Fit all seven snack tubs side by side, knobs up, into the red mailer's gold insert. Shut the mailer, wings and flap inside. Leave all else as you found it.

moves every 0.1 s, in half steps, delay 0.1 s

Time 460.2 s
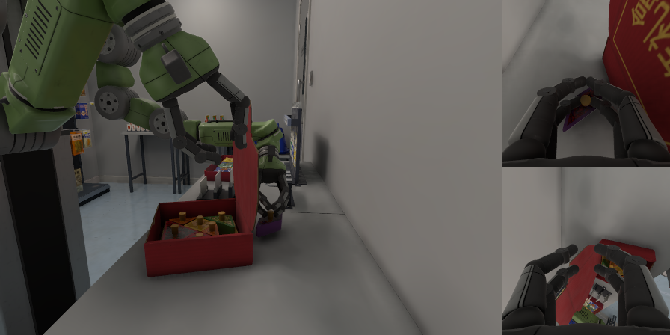C513 R489514346544585530415550483024t518480646i518520647m482520647r482480646e407507356 L512562409502566425400499496000t518506646i518493646m482486647r482513647e434514464

L558488515500468498500
L560496514500466500500
L562498516500464500500
L564504516500466500500
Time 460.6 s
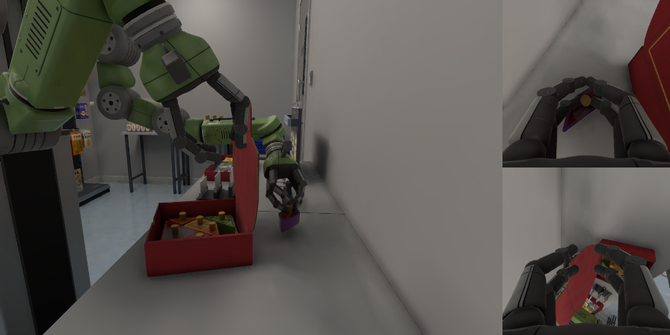C513 R489514346544585530415550483024t518480646i518520647m482520647r482480646e407507356 L525561412519565427403499474000t518506646i518493646m482486647r482513647e436514464

L564512516500468498500
L551518512500474498500
L530526508500480500500i500504498
L513524504t500498499
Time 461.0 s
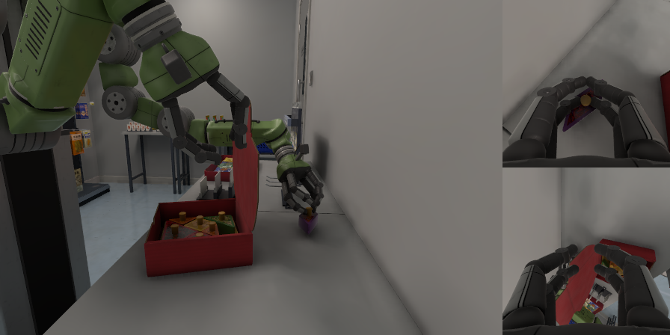C513 R489514346544585530415550483024t518480646i518520647m482520647r482480646e407507356 L537563414533565431410499456000t518506646i518493646m482486647r482513647e440514464

L500512502502496498500
hold
hold
hold
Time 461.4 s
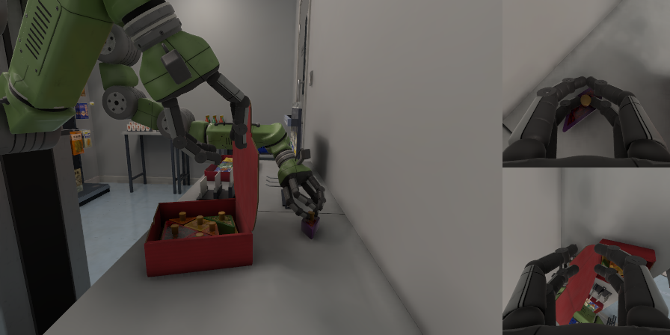C513 R489514346544585530415550483024t518480646i518520647m482520647r482480646e407507356 L539566415536565434412500452000t518506646i518493646m482486647r482513647e440515464

hold
Lt500499499i500502499m500505498r500495498
Lt500505500i500496500m500501499r500500499
L498498500t500512501i500488501m500496500r500505500
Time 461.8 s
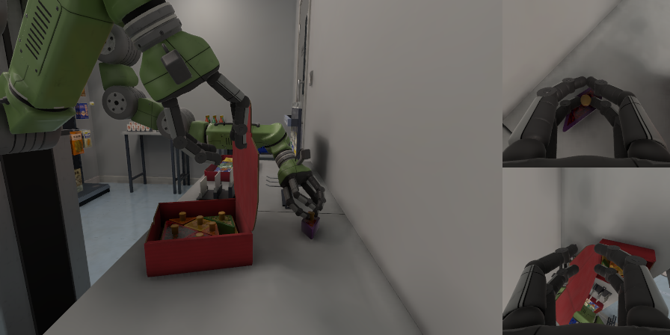C513 R489514346544585530415550483024t518480646i518520647m482520647r482480646e407507356 L539566415536565434412500452000t518507646i518493646m482486646r482513647e440515464

Lt500513501i500487501m500495500r500506500
Lm500494500r500506500
Li500495500m500497500
Lr500502500
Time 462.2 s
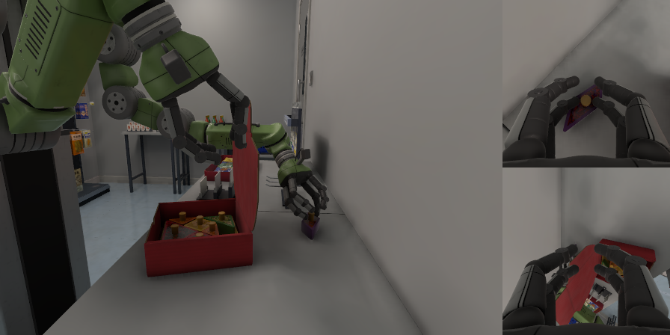C513 R489514346544585530415550483024t518480646i518520647m482520647r482480646e407507356 L539566415536565434412500452023t518520647i518481647m482480646r482519647e440515464

hold
L498490500
L498472500
L496454503
L495442507498502500500
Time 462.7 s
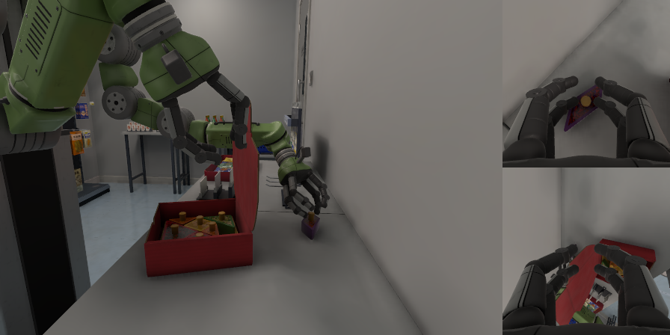C513 R489514346544585530415550483024t518480646i518520647m482520647r482480646e407507356 L539564415536565434412500452024t518520647i518480647m482480646r482521647e440514464

L494456511498506500500
L493486516498510500500
L498512509500510500500
L504520491502508502500
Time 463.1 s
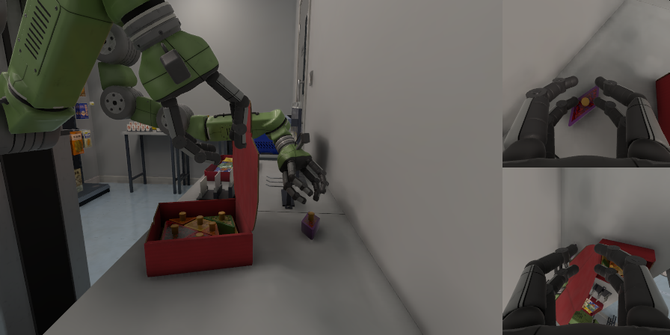C513 R489514346544585530415550483024t518480646i518520647m482520647r482480646e407507356 L538556417534565432410500455024t518520647i518480647m482480646r482521647e440512465

L507514482
hold
L498500498
hold
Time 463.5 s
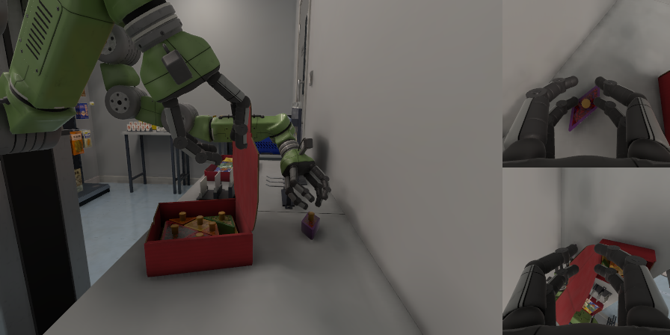C513 R490514346544585530415550483024t518480646i518520647m482520647r482480646e407507356 L539559415531566431409499459024t518520647i518480647m482480646r482521647e443511464

L498498500
L500506500
L500520498
L498530498
